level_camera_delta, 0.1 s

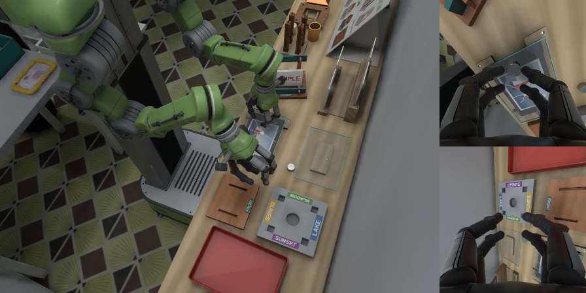R 18 795 367, 45 82 -35, -78 56 29, 32, tips 19 -24 147, 18 24 146, -18 24 147, -18 -24 146. L 42 935 648, -4 100 -3, 62 0 -78, 27, tips 19 22 146, 18 -22 147, -18 -22 146, -18 21 147. Base. Camera 986, -10 86 50, 99 11 0

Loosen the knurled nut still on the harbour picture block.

R500500500500500500499i500500500m500500500r500500501 L498500506500539500495t500498500i500504500m500504500r500496500 B500500500
